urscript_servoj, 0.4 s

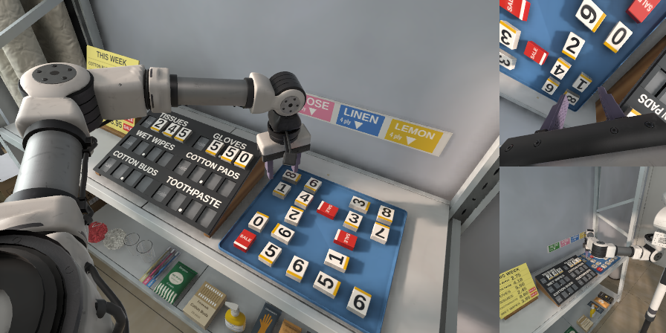R joints -55 99 94 105 90 77 85, 773 28 106, 17 0 -99, -71 70 -12, 54. Torso joints 575. Base. Camera 277 -149 567, 66 36 -66, 50 -87 2
servoj([-0.9684, 1.7217, 1.6479, 1.8244, 1.5696, 1.3444, 1.4758])
rq_move(130)
set_torso([0.575])
set_base([0.000, 0.000, 0.0000])

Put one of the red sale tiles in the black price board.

servoj([-0.6994, 1.6709, 1.6965, 1.6519, 1.5201, 1.4059, 2.0119])
